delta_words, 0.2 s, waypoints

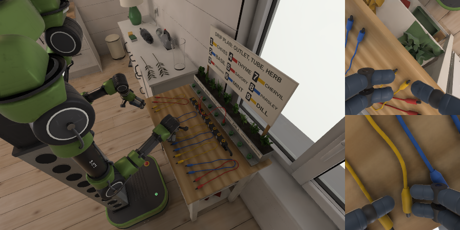R -70 843 532, -7 100 1, -19 0 -98, 18, tips 0 -18 129, 12 17 131, -12 17 131. L -269 765 718, 49 87 -3, -76 44 48, 18, tips 0 18 129, 12 -17 131, -12 -17 131. Base. Camera 1608, -7 77 64, 100 9 0

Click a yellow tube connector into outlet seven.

R right 1 down 8 away 5 tipaway 0 open 1t500500500i500499500m500499501 L right 0 open 1t500500500i500500500m500499500
